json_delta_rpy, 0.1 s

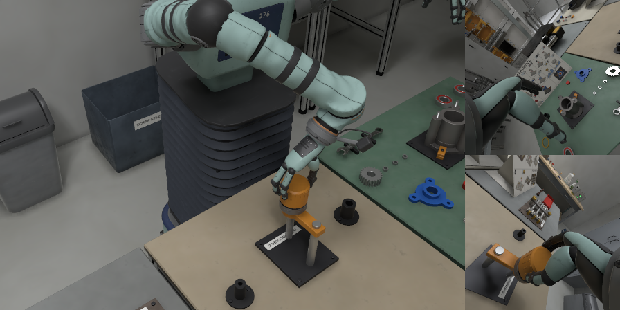R 556 -173 184, 0 0 -100, -6 -100 0, 50, tips 14 9 105, 19 70 105, 4 73 105. L 373 390 350, 0 0 -100, -100 0 0, 81, tips 13 10 103, 18 -89 104, 3 -90 105. Base. Camera 1123 -684 925, -64 40 -66, 53 85 1

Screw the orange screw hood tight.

{"right": {"position": {"x": -0.8, "y": -0.5, "z": 0.2}, "rotation": {"roll": 0.2, "pitch": -0.2, "yaw": -11.1}, "grip": 0.44}}
